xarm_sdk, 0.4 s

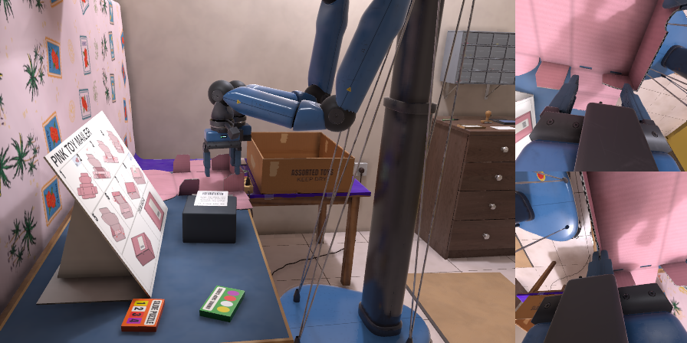R 415 -91 66, 0 0 -100, 100 9 0, 3. L 469 49 81, -2 -1 -100, -100 -9 2, 77. Base. Camera 593 1256 467, -18 -94 -30, -98 18 3
right.set_servo_cartesian([414.8, -90.6, 65.9, 180.0, 0.2, 95.1])
right.set_gripper_position(23)
left.set_servo_cartesian([469.2, 49.1, 80.6, 178.9, -0.3, -84.8])
left.set_gripper_position(693)
base.move(0.0, 0.0, 0.0)

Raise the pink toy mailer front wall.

right.set_servo_cartesian([415.9, -91.4, 47.1, 179.8, 0.2, 95.5])
right.set_gripper_position(0)
left.set_servo_cartesian([516.3, 88.1, 100.7, 180.0, 0.1, -84.4])
left.set_gripper_position(313)
base.move(-0.1, -0.1, 0.0)
